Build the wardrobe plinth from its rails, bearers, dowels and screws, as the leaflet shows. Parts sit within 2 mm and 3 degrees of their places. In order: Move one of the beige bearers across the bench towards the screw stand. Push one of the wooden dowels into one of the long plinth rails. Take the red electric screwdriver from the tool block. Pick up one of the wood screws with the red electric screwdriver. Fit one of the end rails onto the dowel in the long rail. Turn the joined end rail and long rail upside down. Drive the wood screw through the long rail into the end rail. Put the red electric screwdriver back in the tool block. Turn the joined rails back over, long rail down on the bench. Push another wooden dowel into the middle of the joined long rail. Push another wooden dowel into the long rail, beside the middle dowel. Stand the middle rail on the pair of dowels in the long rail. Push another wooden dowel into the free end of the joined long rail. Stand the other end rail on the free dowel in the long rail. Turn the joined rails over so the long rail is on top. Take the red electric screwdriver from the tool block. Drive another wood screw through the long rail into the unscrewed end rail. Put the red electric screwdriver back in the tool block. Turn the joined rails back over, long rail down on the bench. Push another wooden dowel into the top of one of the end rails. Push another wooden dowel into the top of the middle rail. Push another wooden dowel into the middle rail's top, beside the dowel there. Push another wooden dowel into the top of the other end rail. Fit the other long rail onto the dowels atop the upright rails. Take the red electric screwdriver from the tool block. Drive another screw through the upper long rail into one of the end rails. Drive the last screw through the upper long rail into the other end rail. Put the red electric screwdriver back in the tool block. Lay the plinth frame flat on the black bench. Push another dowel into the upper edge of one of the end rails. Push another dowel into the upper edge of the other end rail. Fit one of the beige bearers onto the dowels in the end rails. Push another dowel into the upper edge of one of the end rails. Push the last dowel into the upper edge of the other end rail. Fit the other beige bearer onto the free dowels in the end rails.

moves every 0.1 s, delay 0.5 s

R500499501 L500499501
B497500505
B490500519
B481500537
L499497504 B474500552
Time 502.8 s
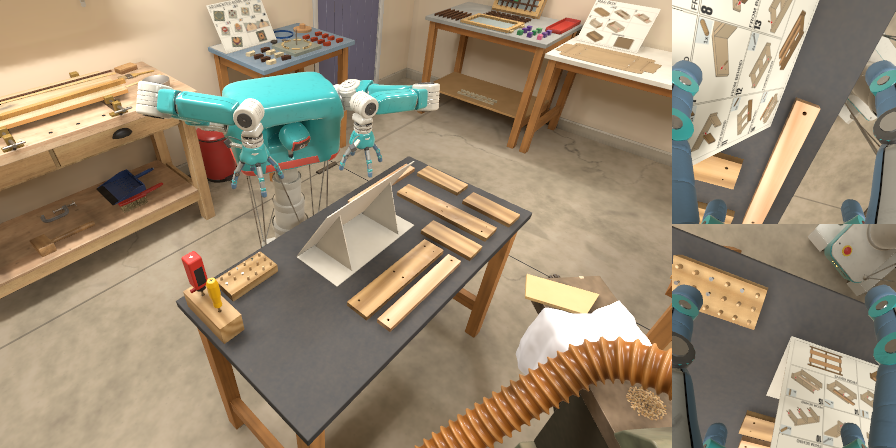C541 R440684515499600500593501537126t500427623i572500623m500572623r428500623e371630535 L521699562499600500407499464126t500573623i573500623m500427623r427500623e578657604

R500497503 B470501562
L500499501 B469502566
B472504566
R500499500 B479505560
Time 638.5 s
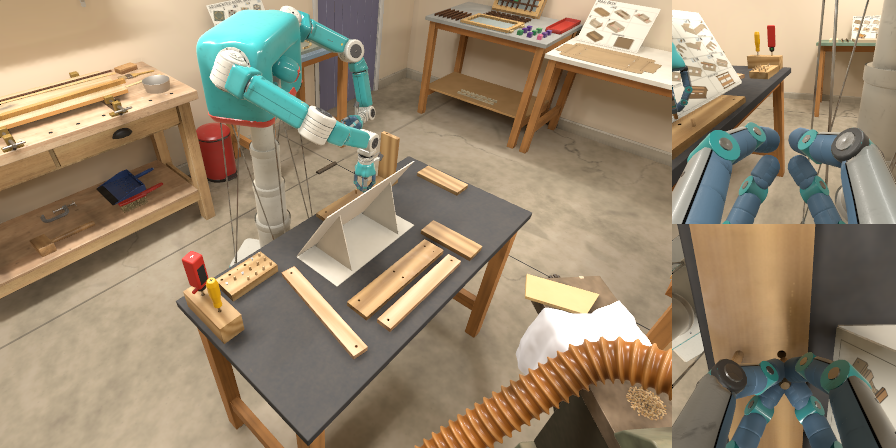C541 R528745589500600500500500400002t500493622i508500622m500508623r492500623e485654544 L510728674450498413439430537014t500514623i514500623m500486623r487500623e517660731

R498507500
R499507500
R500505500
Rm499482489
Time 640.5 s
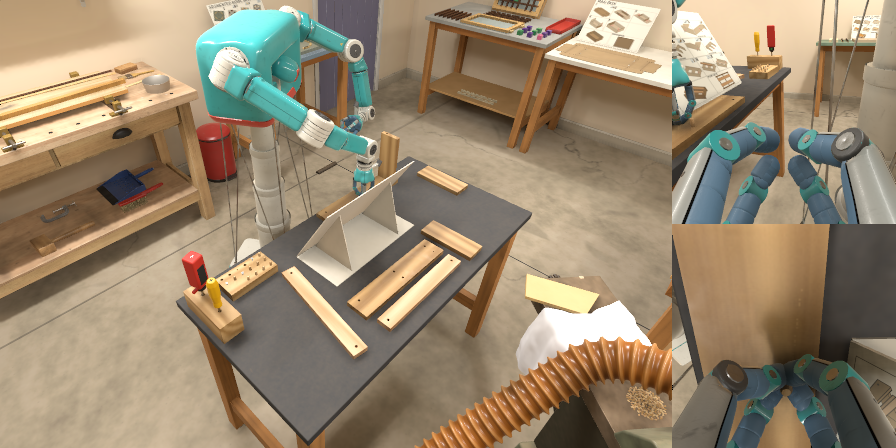C541 R527752589500600500500500400000t500496620i505500620m500510622r493500622e483659548 L510728674450498413439430537014t500514623i514500623m500486623r487500623e517660731

hold
hold
Rt500521483i468500471m500464468r533500470
R500498498t500508495i487500492m500485492r513500492
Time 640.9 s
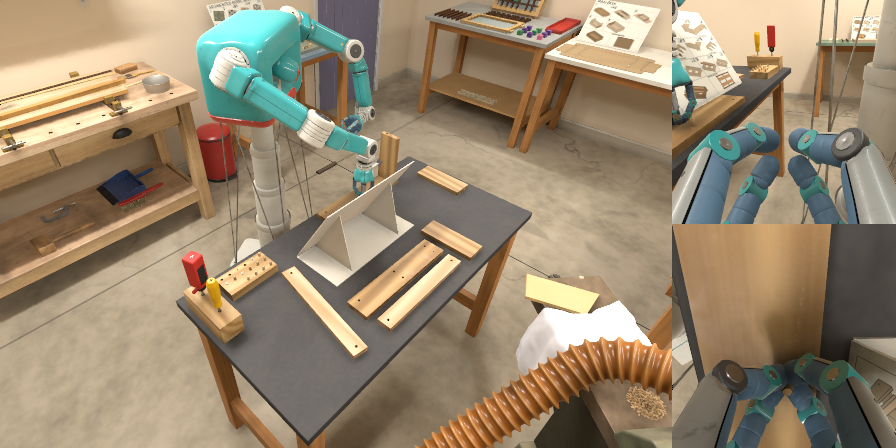C541 R527752589500600500500500400001t500496620i506500621m500510623r493500621e484659547 L510728674450498413439430537014t500514623i514500623m500486623r487500623e517660731

Rt500499500i501500500m500500501r499500500
R499496498t500498500i502500500m500501500r498500500
R499486498t500497499i503500499m500503499r498500499
R499473497t500497499i503500499m500503499r497500499
R498458491t500486501i512500500m500511499r487500500
R495447485t500478503i521500502m500519500r479500501
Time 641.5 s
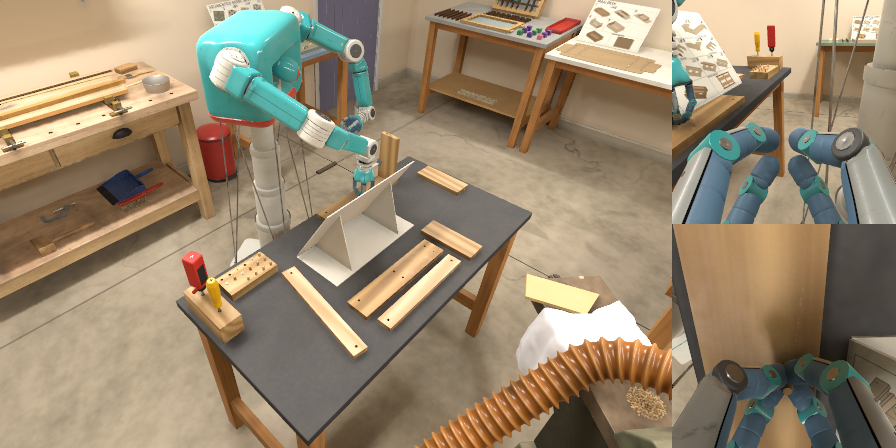C541 R527751589500600500500500400003t500495621i507500622m500511624r492500623e484658547 L510728674450498413439430537014t500514623i514500623m500486623r487500623e517660731

R494441480t500472502i527500502m500525500r473500501
R494439478t500472501i529500501m500528500r471500501
R494439477t500472500i530500500m500528500r471500500
R494438477t500473500i529500500m500528500r471500500
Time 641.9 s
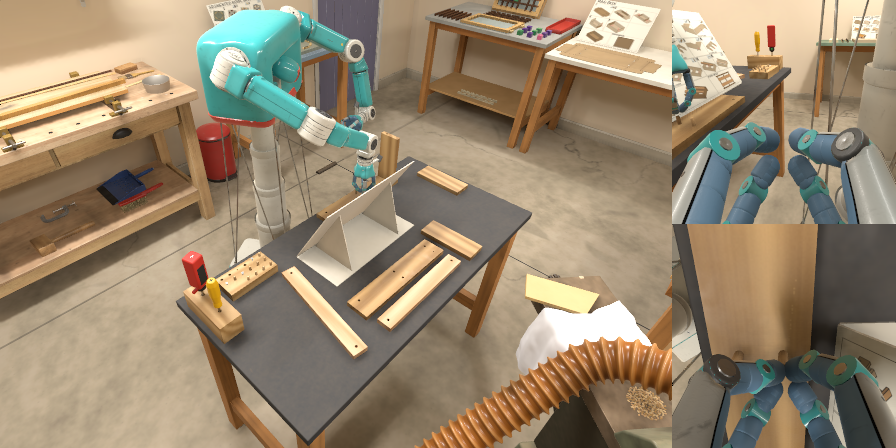C541 R527741587500600500500500400014t500488621i512500621m500516623r487500622e484651541 L510728674450498413439430537014t500514623i514500623m500486623r487500623e517660731

R494441477t500475500i528500500m500526500r473500500
R494445479501500501500r482500499e485465480 Le500501500
R495456484
R497469488
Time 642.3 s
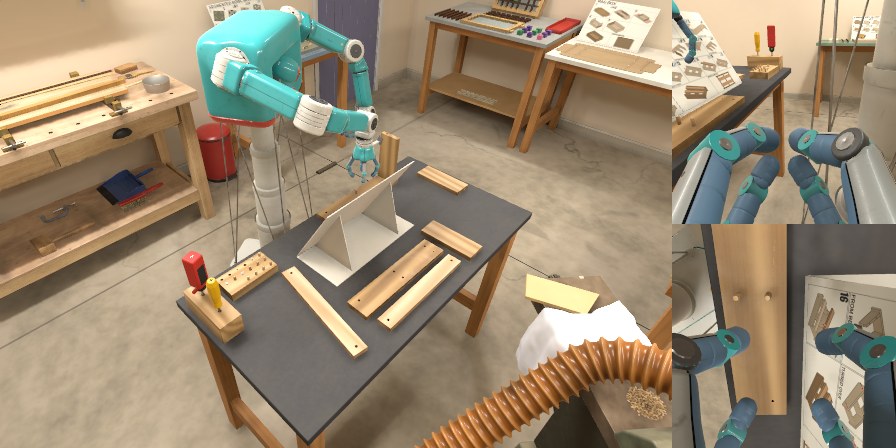C541 R524718579501600500500500400071t500457623i541500623m500542623r459500624e482638530 L510728674450498413439430537014t500514623i514500623m500486623r487500623e517660731

R498483494t500499500
R499494498
hold
hold
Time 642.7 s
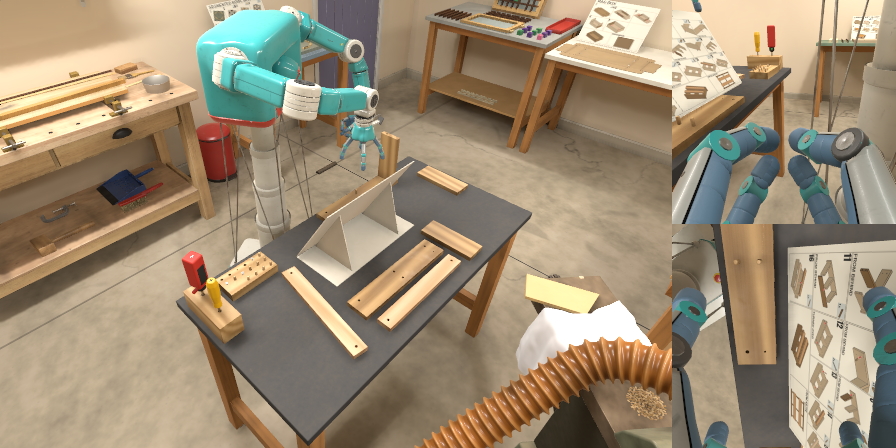C541 R522692568501600500500500400126t500428623i573500623m500572623r428500623e474619517 L510728674450498413439430537014t500514623i514500623m500486623r487500623e517660731

hold
hold
B501500503
B506500511
B512500525
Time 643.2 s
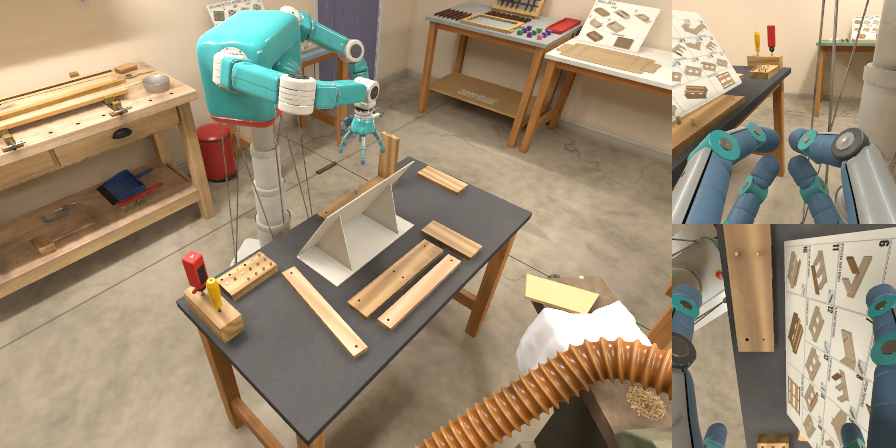C541 R521688567500600500500500400126t500427623i573500623m500572623r428500623e473617516 L510728674450498413439430537014t500514623i514500623m500486623r487500623e517660731

B518501542
R501499502 B523502556
B528504565
L500499501 B533506571
R501499501 L500499501 B537508573
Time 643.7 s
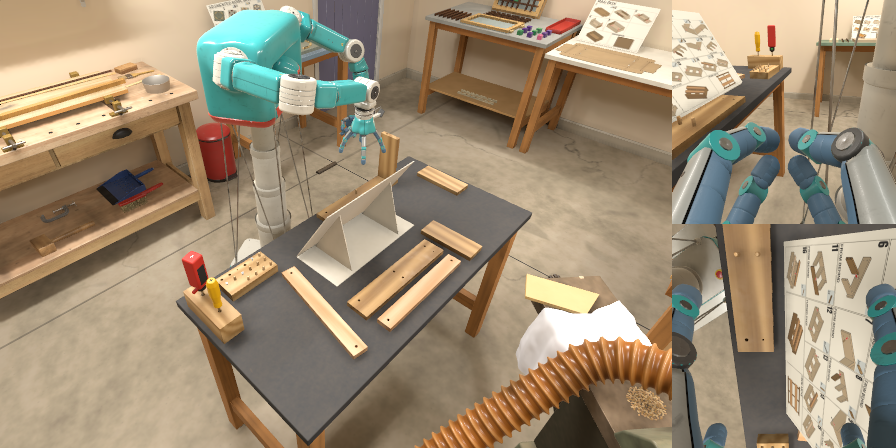C541 R523688567500600500501500400126t500427623i573500623m500572623r427500623e478617516 L511728674451498413439430536014t500514623i514500623m500486623r487500623e518660732

B539511569
B540513561
L500499500 B540515553
B537517550
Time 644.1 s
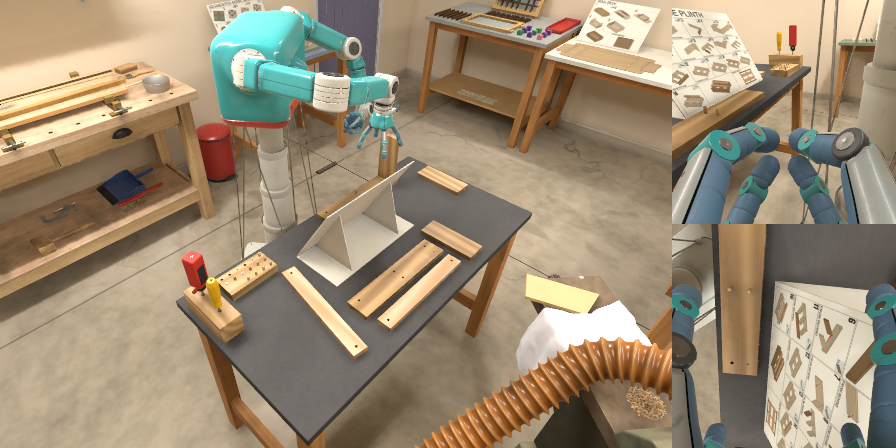C541 R544688581500600500517500402126t500427623i573500623m500572623r427500623e512617524 L515728684466498406434430526014t500514623i514500623m500486623r487500623e511660743

B534519544
B531521536
B526522528
R500499499 B521524518
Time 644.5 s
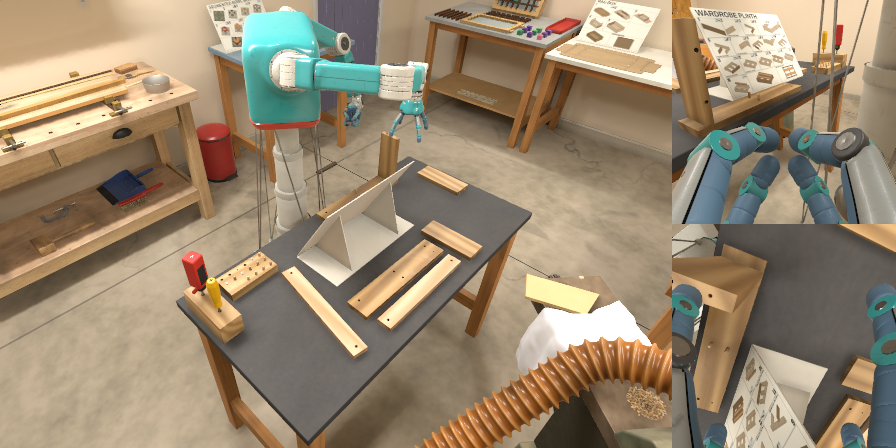C541 R570688605500600500539500408126t500427623i573500623m500572623r427500623e546617540 L517728699488498401430430510014t500514623i514500623m500486623r487500623e502660754

B515525506
R498498498 L499498499 B507527494
hold
hold
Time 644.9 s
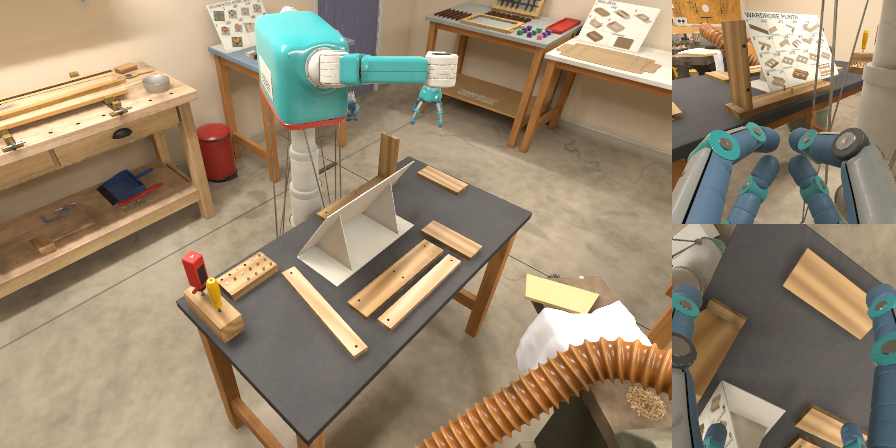C541 R592688633500600500558500419126t500427623i573500623m500572623r427500623e585617566 L520728713510498401429430495014t500514623i514500623m500486623r487500623e492660764

hold
hold
R504510496500494500500 B500500500
R509524488500486500500
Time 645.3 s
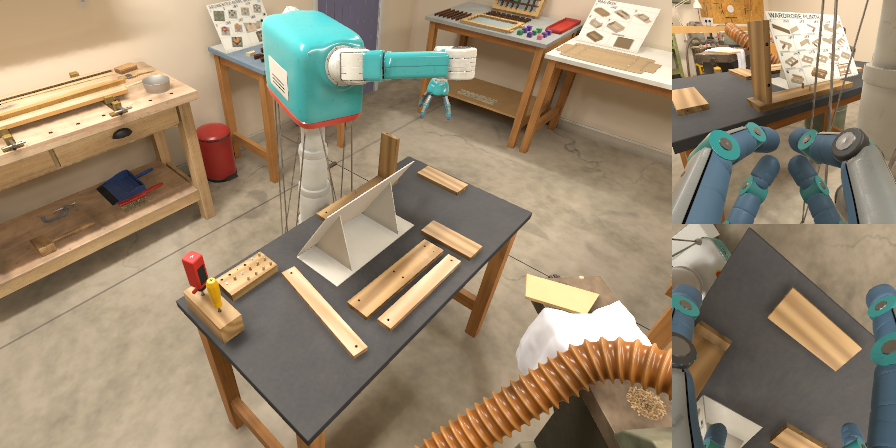C541 R598689642500600500563500422126t500427623i573500623m500572623r427500623e591617571 L522728718515498401430429491014t500514623i514500623m500486623r487500623e493660767

R515538482500479500500
R517546481500473499500 L497498499
R517550479500470499500
R519554477500469499500
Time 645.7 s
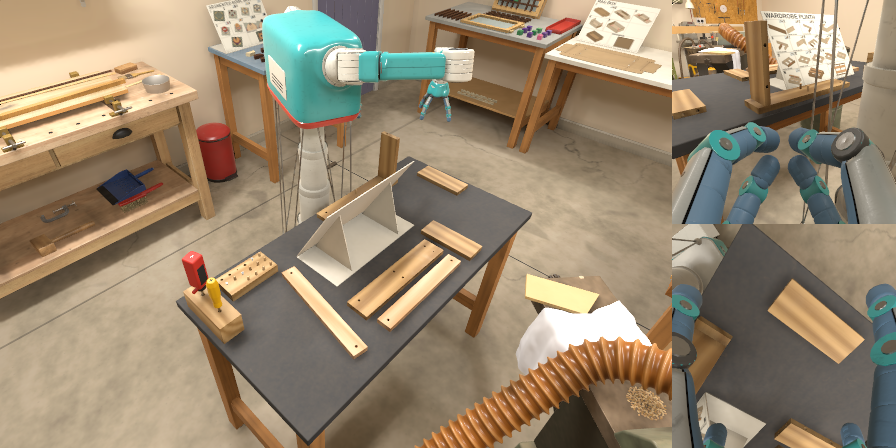C541 R598688639500600500561500421126t500427623i573500623m500572623r427500623e590617570 L523728717513498401429430492014t500514623i514500623m500486623r487500623e494660767

R521553477500470499500
R519548478500472500500
R513537482500477499500 L499499500
R508525486500484499500
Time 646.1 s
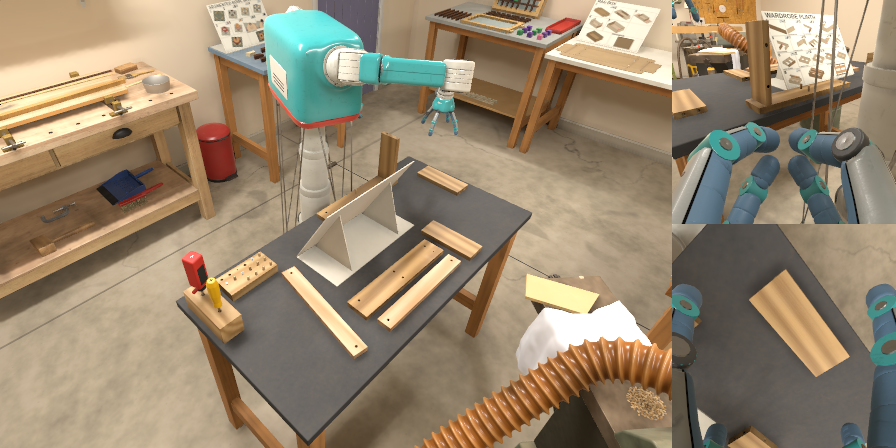C541 R605707632500600500585500447126t500427623i573500623m500572623r427500623e590629566 L523728717513498401429430493014t500514623i514500623m500486623r487500623e495660767

R505513492500492499500 L500499499
R502503497 L501499499
R499499499500500500500
hold
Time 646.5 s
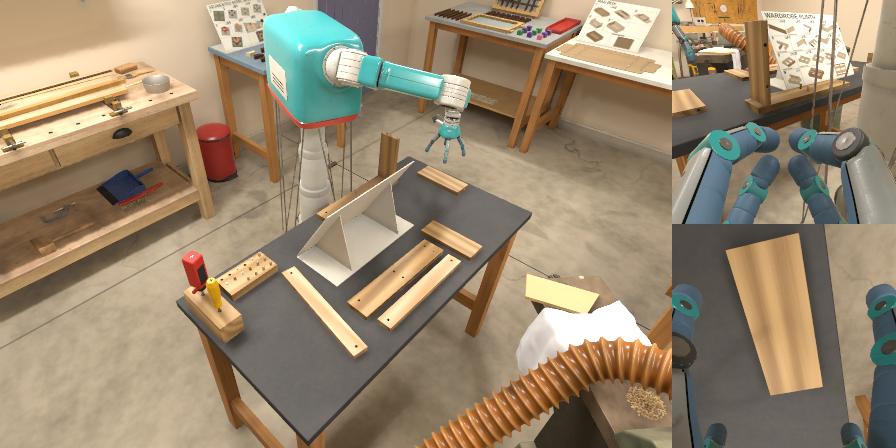C541 R613729623499600500599501487126t500427623i573500623m500572623r427500623e588640566 L523728717513498401429430492014t500514623i514500623m500486623r487500623e494660767

R499498500
hold
hold
hold
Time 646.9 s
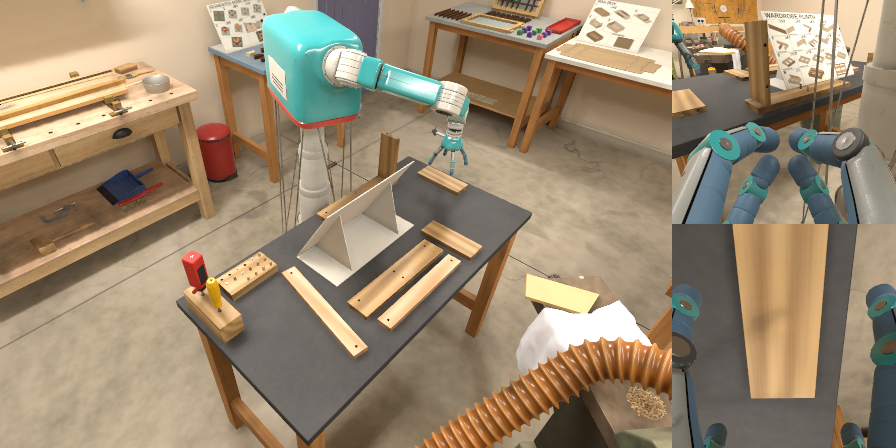C541 R615734620500600500600500498126t500427623i573500623m500572623r427500623e588642565 L523728717513498401429430492014t500514623i514500623m500486623r487500623e494660766

R499498501
hold
hold
hold
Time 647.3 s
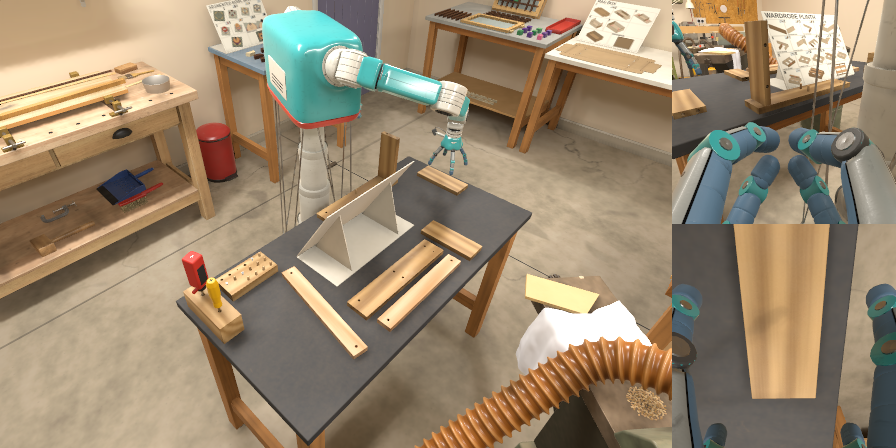C541 R615734620500600500600500498126t500427623i573500623m500572623r427500623e588642566 L523728717513498401429430492014t500514623i514500623m500486623r487500623e494660766

R499510499
R499523499
R499534499500499500500
R500537499
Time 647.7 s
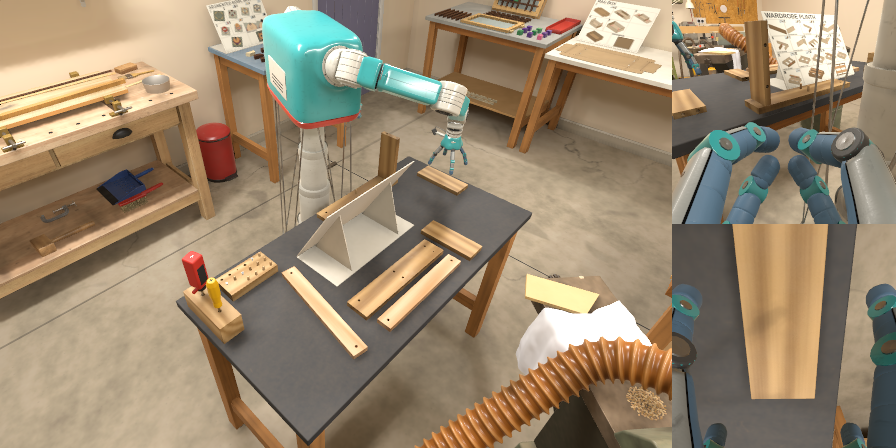C541 R615734620500600500600500498126t500427623i573500623m500572623r427500623e588642566 L523728717513498401429430492014t500514623i514500623m500486623r487500623e494660766

R499533498
R499525498
R499513499
R499503500
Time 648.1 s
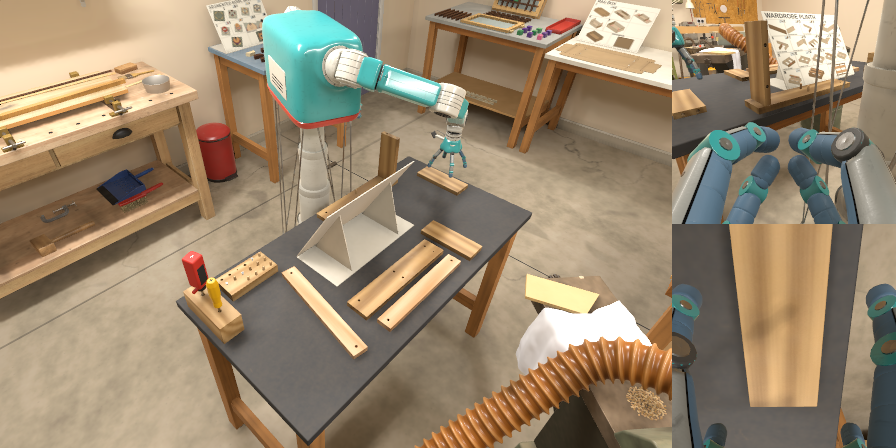C541 R615741620500600500600500498126t500427623i573500623m500572623r427500623e586648569 L523728717513498401429430492014t500514623i514500623m500486623r487500623e494660767

hold
hold
hold
hold
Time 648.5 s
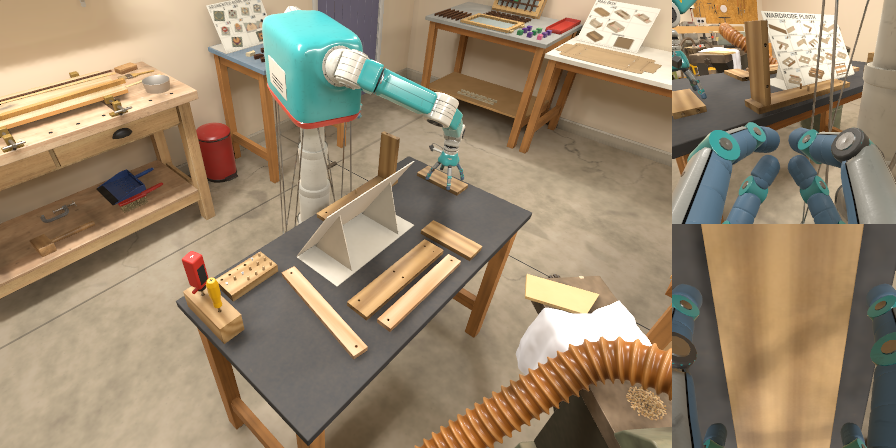C541 R615754620500600500600500498126t500427623i573500623m500572623r427500623e584655572 L523728717513498401429430492014t500514623i514500623m500486623r487500623e494660767

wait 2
R499499499t500505500i495500500m500495500r505500500
R499500499
Rt500504500r505500500
R500500500t500503500i497500500m500496500r505500500
R500500500t500503500i496500500m500496500r505500500
R499500500t500503500m500496500r505500500
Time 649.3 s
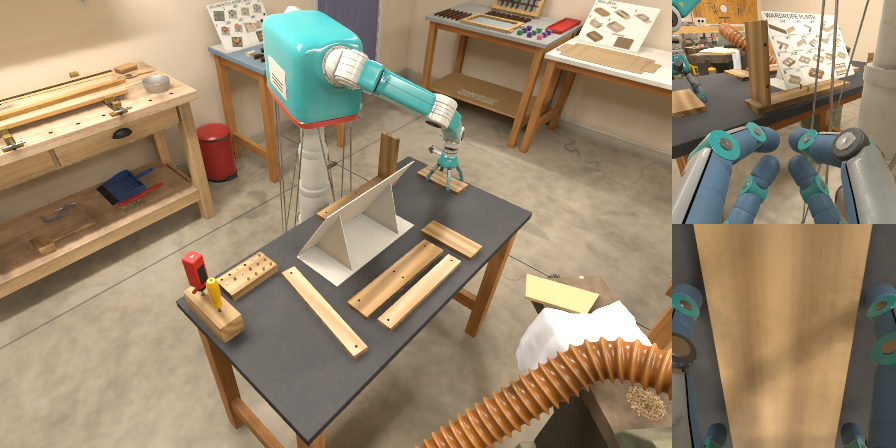C541 R615755620500600500600500498126t500427623i573500624m500572623r428500623e584656573 L523728717513498401429430492014t500514623i514500623m500486623r487500623e494660767

R499500500t500503499i497500499m500501499r499500500
Rt500501500i501500500m500499500r502500500
R499500500t500515503i476500503m500474503r526500502
Rt500532501i452500497m500450496r551500495
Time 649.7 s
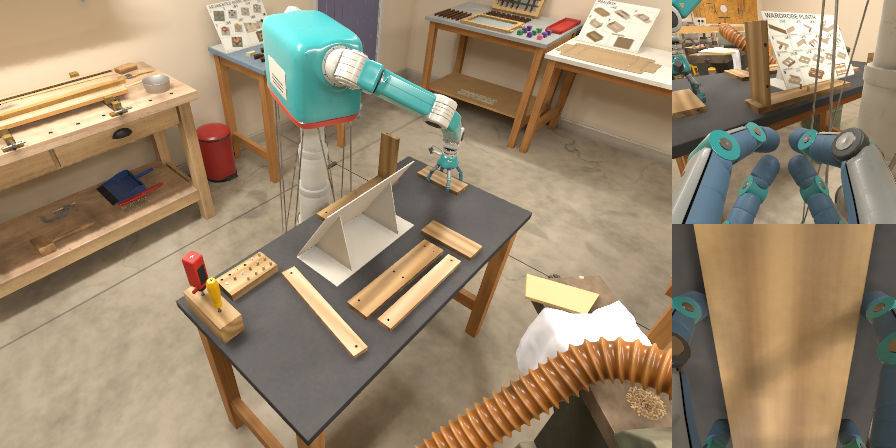C541 R615756620500600500600500498118t500434624i567500624m500566624r435500623e584657573 L523728717513498401429430492014t500514623i514500623m500486623r487500623e494660767

Rt500544495i436500485m500435484r564500483
Rt500543495
hold
Rm500437484r562500483
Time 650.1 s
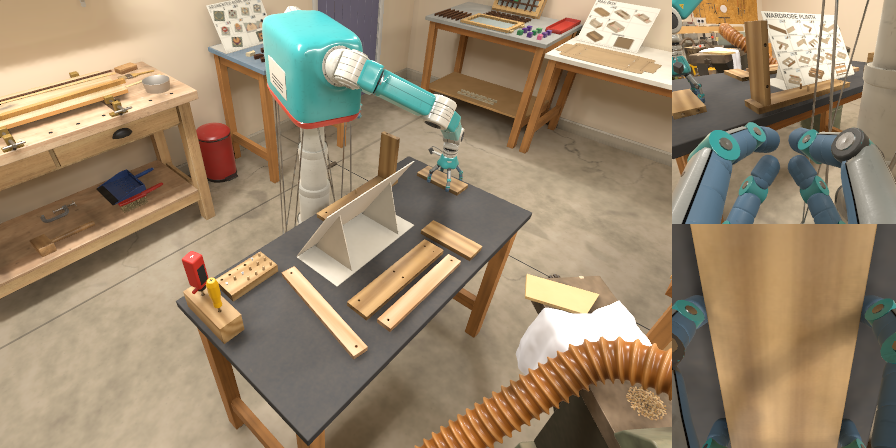C541 R615756620500600500600500498117t500435623i565500623m500566623r435500623e584657573 L523728717513498401429430492014t500514623i514500623m500486623r487500623e494660766

R499498500 L499497498501500500500
R499487500 L496493488506500502500
R500472501 L493487476511500503500
R501458501 L491481466516499504500
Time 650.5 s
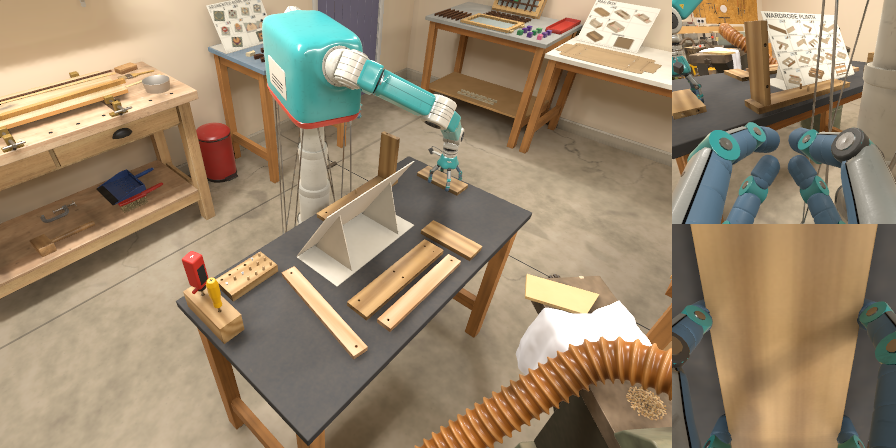C541 R615756620500600500600500498108t500440624i561500624m500562624r440500624e584657573 L523728717513498401429430492014t500514623i514500623m500486623r487500623e494660766

R500450500e510465486 L489478460519499506500
R499445500 L491474456522499507500
R499441500 L495471454525499507500e514450501
R500439500 L499468454527498508500
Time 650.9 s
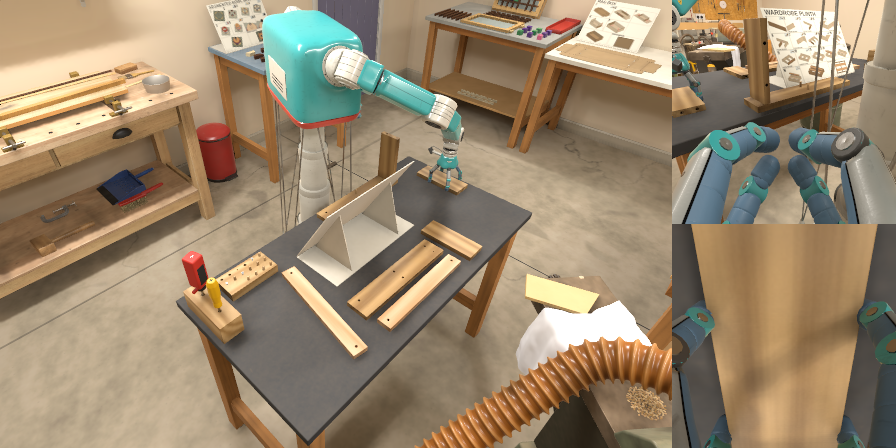C541 R615754620500600500600500498108t500440624i561500624m500562624r440500624e584656572 L523727715513501401430429490014t500514623i514500623m500486623r487500623e495657768

R500440499 L504469458527497509500
R499441500 L508470464527497508500
R499438501 L515468467528497508500
R500434501 L523465469530496508500
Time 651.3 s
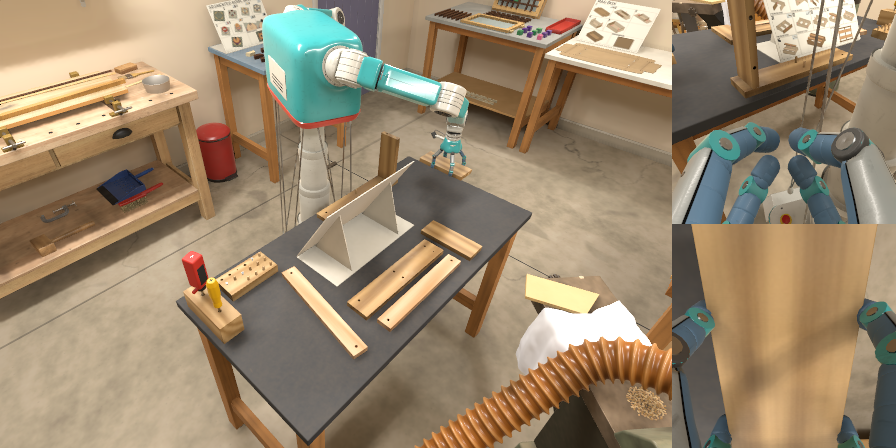C541 R615732620500600500600500498108t500440624i561500624m500562624r440500624e588637564 L519717696514534407437430466014t500514623i514500623m500486623r487500623e499631773

R500435499t500541495i438501485r562501483 L531465473531495507500
R500438499i438501485r562501483e495469494 L537465477532495506500e546440429
R499449500i438502485r562501483e496475497 L542467485531495506500
R498462501i438502485r561502483e497483499 L545468492528495506500
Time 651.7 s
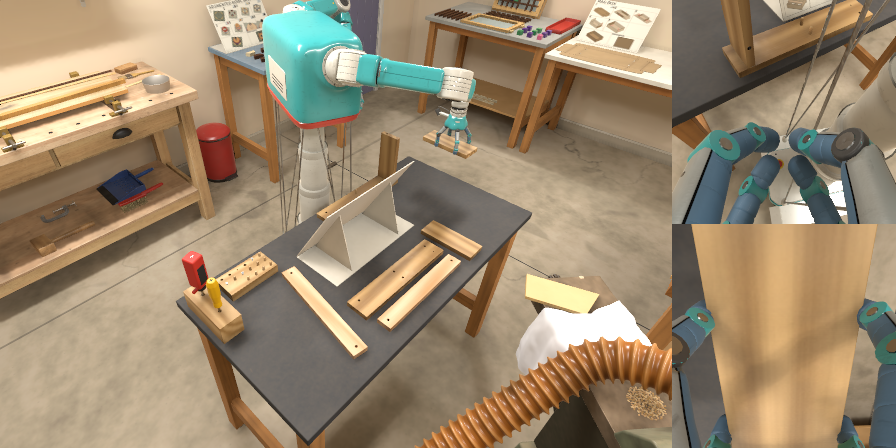C541 R615706620501600500600499499108t500440624i561500624m500562624r440500624e588623558 L522705679510569428447443437014t500514623i514500623m500486623r487500623e506621769

R499479500i438502485r561502483 L539474496523496505500
Ri438502485r561502483 L528481497516497503500
Ri438502485r561502483 L515489498509498501500
Ri438502485r561502483
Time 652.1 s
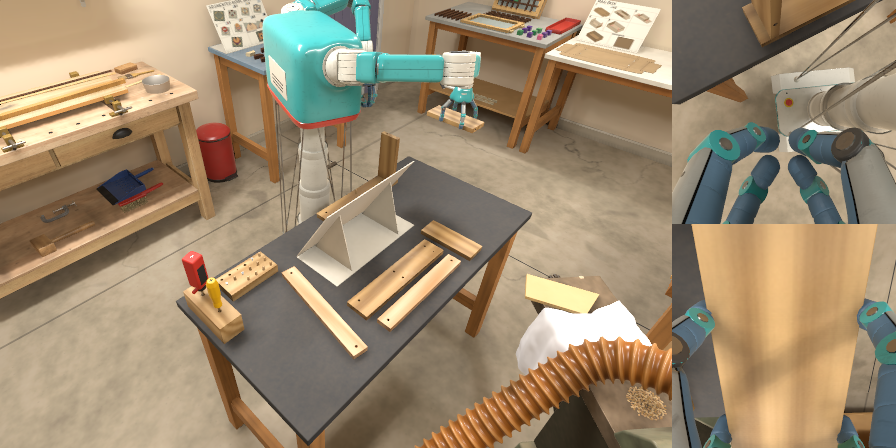C541 R615679620501600500600499499108t500440624i561500624m500561624r440500624e586610555 L536692669505595468456474414014t500514623i514500623m500486623r487500623e525598741

Ri438502485r561502483
Ri438502485r561502483
Ri438502485r561502483
R499498500i438502485r561502483 B500500496
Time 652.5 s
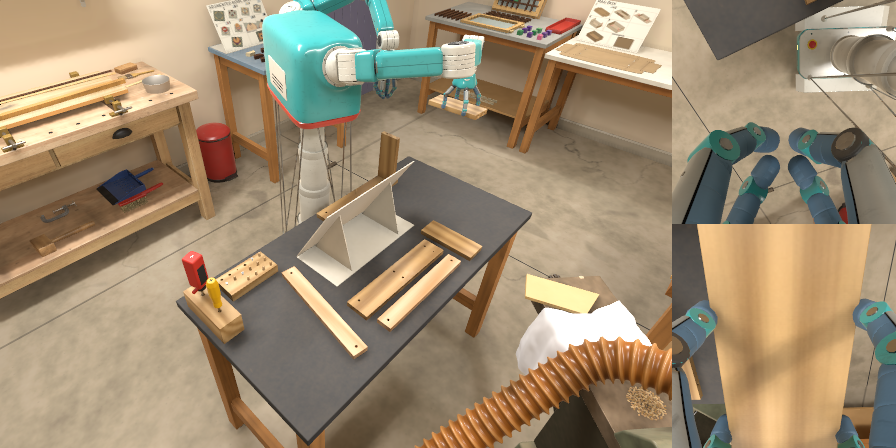C541 R615672619500600500600500499108t500440624i561500624m500561624r440500624e586608555 L552682667500600498461499408014t500514623i514500623m500486623r487500623e528592725

Ri438502485r561502483 B499500489
Ri438502485r561502483 B498500481
Ri438502485r561502483 L498498499 B498499473
R498498498501501500500i438503485r561502483 B497498465
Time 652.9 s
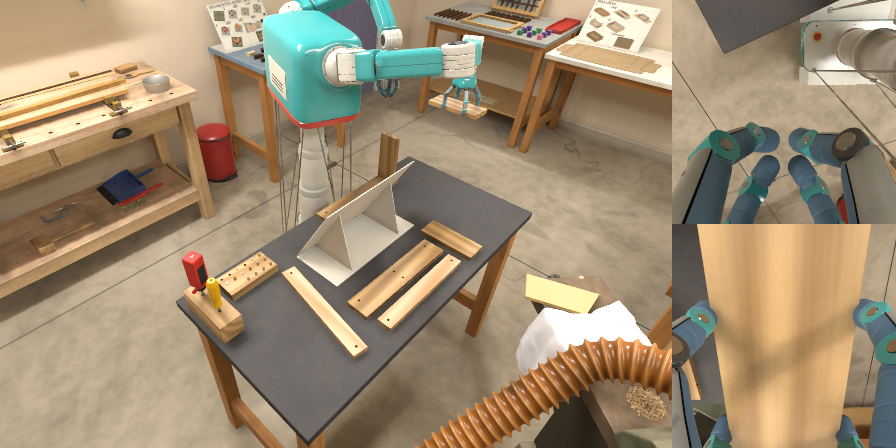C541 R615672620501600500600499499108t500440624i561500624m500561624r440500624e586608555 L552682668500600500462500408014t500514623i514500623m500486623r487500623e528592725

Ri438503485r561503483 L500499499 B496497458
R500498499i438503485r561503483 B495496451
Ri438503485r561503483 B495495443
R499498499i438503485r561503483 B495493436
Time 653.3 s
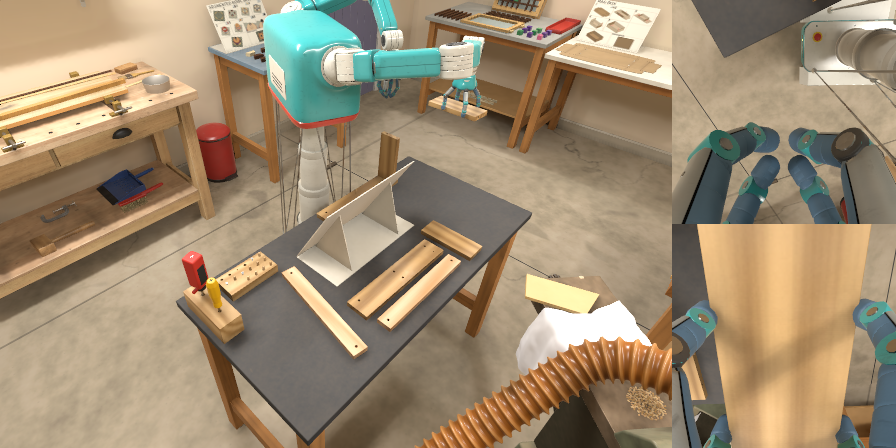C541 R614672616500600499600500496108t500440624i561500624m500561624r440500624e583608552 L553682666500600500459500409014t500514623i514500623m500486623r487500623e530592724

Ri438503485r561503483 B494491430
Ri438503485r561503483 B493489424
Ri438503485r561503483 B493487416
R498498499i438503485r561503483 L499499499 B494485410
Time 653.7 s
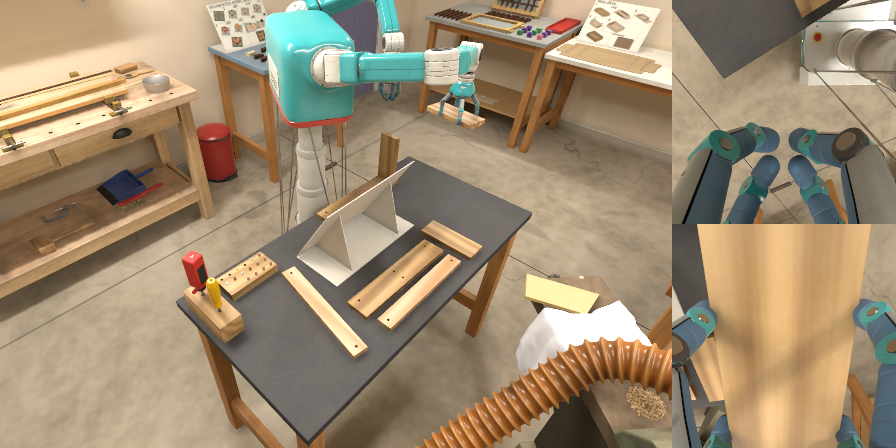C541 R608672600500600500599500483108t500440624i561500624m500561624r440500624e569608540 L553682657500600500448500414014t500514623i514500623m500486623r487500623e538592718

Ri438503485r561503483 B494482409
Ri438503485r561503483 L500499499 B494480408
Ri438503485r561503483 B494477408
R499497500i438504485r561503483 B494474412
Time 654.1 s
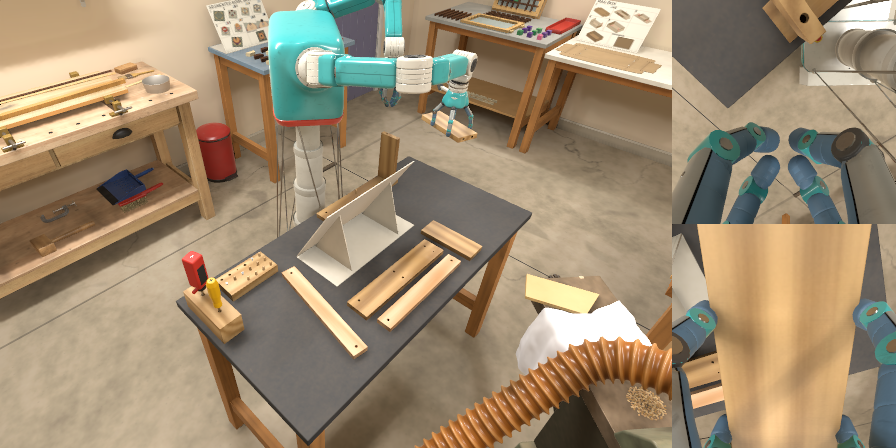C541 R593672575500600500593500463108t500440624i561500624m500561624r440500624e539608523 L552682642500600500432500427014t500514623i514500623m500486623r487500623e551592703

Ri438504485r561503483 B493471417
Ri438504485m501437484r561504483 B493468418
Ri438504485m501437484r561504483 B494466417
Ri438504485m501437484r561504483 B494463425
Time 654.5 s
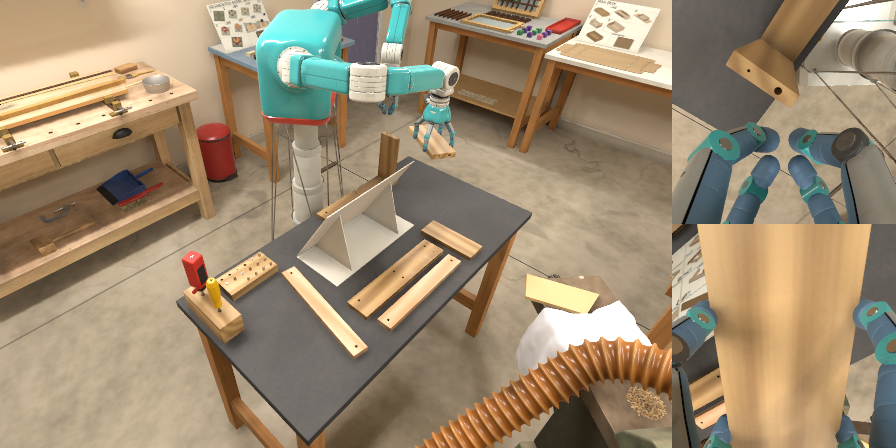C541 R574673553500600500583500444108t500440624i561500624m500561624r440500624e514608514 L548682627500600500418500443014t500514623i514500623m500486623r487500623e559593688

Ri438504485m501437484r561504483 B494459440
R502498502i438504485m501437484r561504483 B493457445
Ri438504485m501437484r561504483 B493455445
Ri438504485m501437484r561504483 B493453449
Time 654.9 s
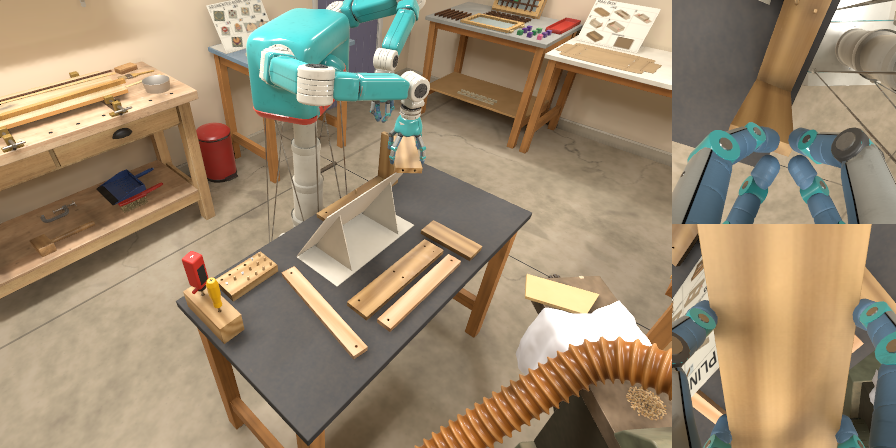C541 R545672531500600500564500423108t500440624i561500624m500561624r440500624e471608510 L540682609500600500405500468014t500514623i514500623m500486623r487500623e568592662

Ri438504485m501437484r561504483 B494450460
Ri438504485m501437484r561504483 B494448472
Ri438504485m501437484r561504483 B495447482
Ri438504485m501437484r561504483 B495446487
